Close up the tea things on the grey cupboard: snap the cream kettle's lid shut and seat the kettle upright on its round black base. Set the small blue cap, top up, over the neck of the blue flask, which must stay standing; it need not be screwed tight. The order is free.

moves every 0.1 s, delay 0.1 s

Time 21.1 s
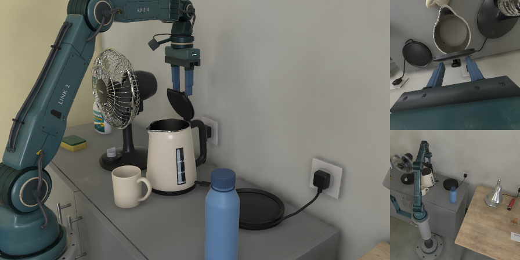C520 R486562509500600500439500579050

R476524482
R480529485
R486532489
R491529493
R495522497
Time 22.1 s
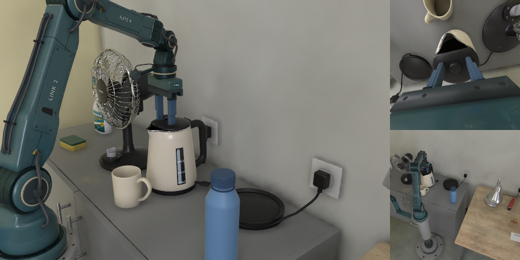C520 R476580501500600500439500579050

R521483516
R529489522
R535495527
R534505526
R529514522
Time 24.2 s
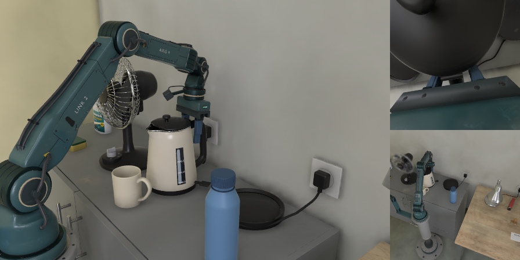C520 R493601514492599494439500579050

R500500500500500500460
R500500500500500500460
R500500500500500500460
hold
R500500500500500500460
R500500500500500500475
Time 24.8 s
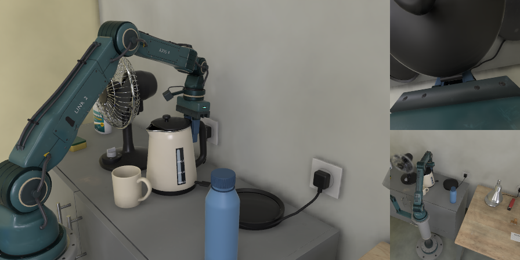C520 R493601514492600494439500579024

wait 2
R501491499
R503482498
R509472493500504501500
R515468486499508501500
R523475479499512501500
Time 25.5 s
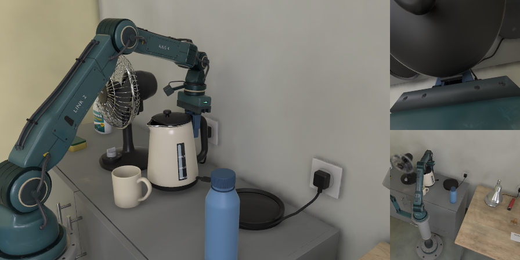C520 R495595513493600495440500580024

R527487475499515501500
R531496471499517501500
R530497471499517501500
R530497470499517501500
R529498471499516502500
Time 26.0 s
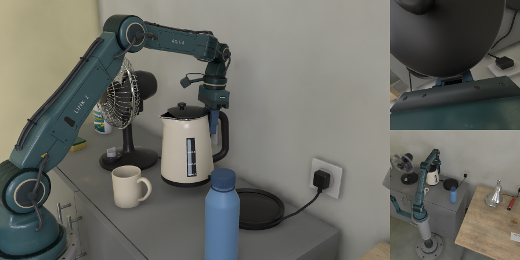C520 R511589498491600497468500595024

R529498470499517502500
R527499470499517501500
R526498470499517501500
R526498470500517502500
R526499469500517502500
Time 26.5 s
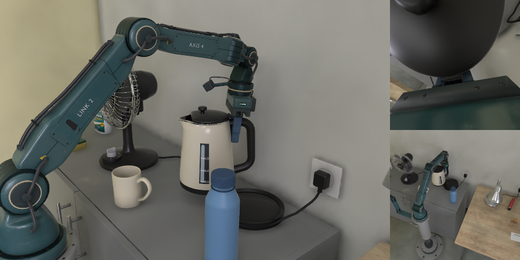C520 R526589483490599499499501600024

R525499470500516501500
R523500470500516501500
R523500469500517501500
R522500470500517501500
R522500471500516501500
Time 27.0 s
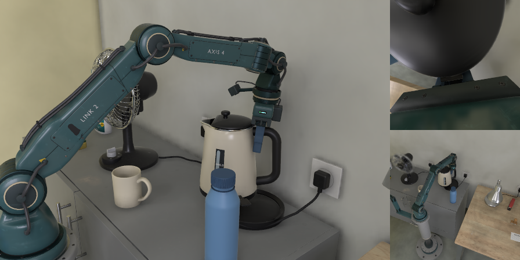C520 R539590468490600502527501596024

R518501474500514502500
R515501477500513501500
R511500484500510501500
R506500489500507501500
R502500493
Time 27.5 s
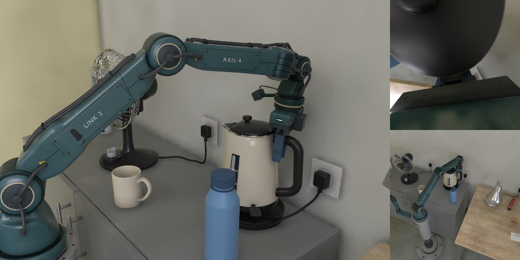C520 R549590456491600503551502586024

hold
hold
R497500499501500501500
hold
R497502499
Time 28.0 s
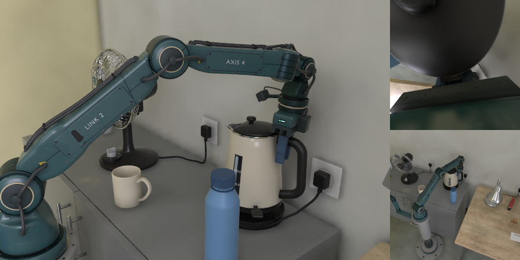C520 R550591454491600503553502585024

R496507499502500502500
R495510499
R497511498501501502500
R497509499
R498508499502500502500
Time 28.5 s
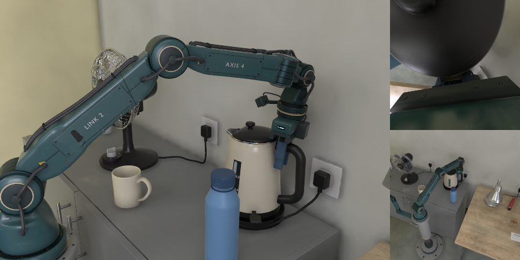C520 R549595454491599504554501584024

R498505499
hold
hold
R500497500501500501500
hold
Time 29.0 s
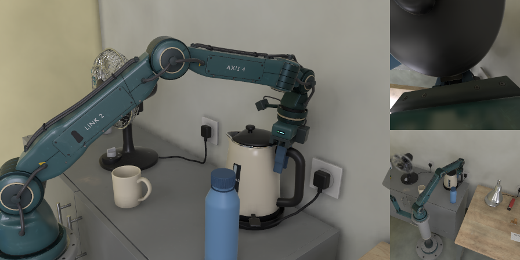C520 R549597454490599506554500584024

hold
hold
hold
R498498499501500501531
R498501499500500500500
hold
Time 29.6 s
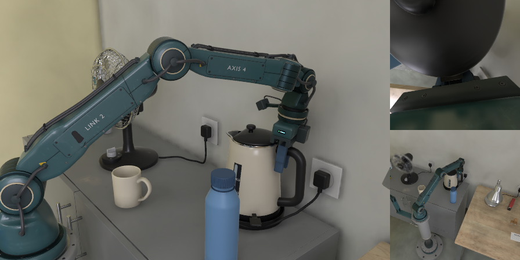C520 R550596454491599506554500584024

hold
hold
hold
R500501500
R501496499499500499500
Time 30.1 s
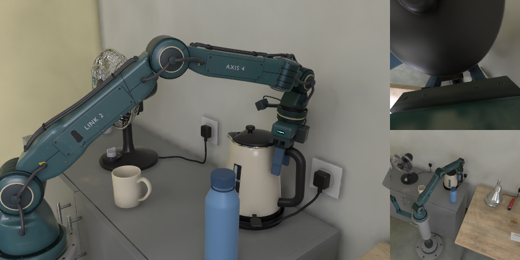C520 R549596454491599506554500584055

R502490498497500496500
R502476497496500494500
R504461497496500494500
R502450497497500495500
R496448497
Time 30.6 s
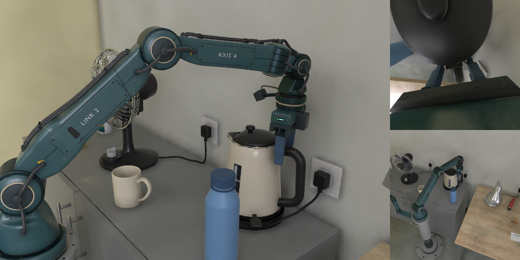C520 R551584452499600501554500584055

R484451495
R471461491
R463469489
R459473488
R465480490
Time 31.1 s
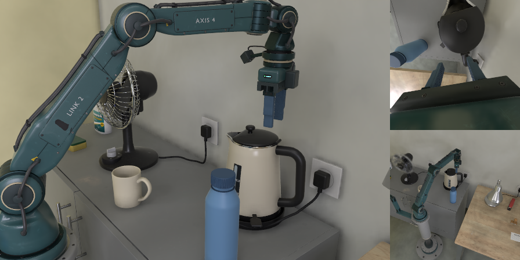C520 R538562448500600500554500584055

R475486492
R487493496
R495497498
hold
hold
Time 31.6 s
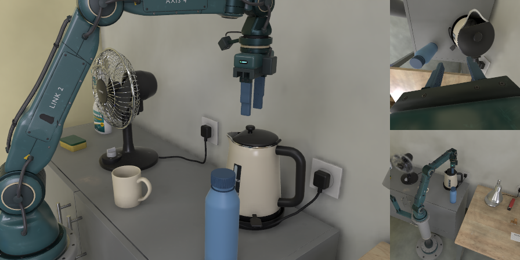C520 R529557445500600500554500584055

hold
hold
hold
hold
hold
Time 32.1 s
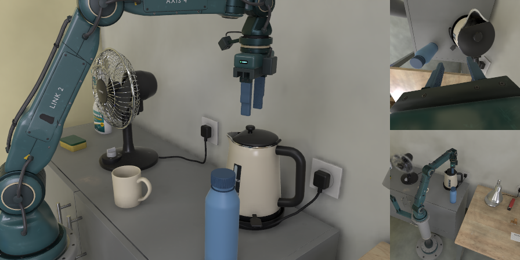C520 R529557445500600500554500584055

hold
hold
hold
hold
hold
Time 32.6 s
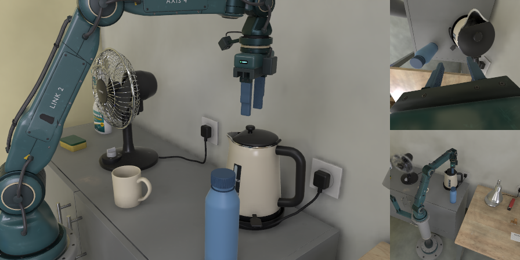C520 R529557445500600500554500584055

done
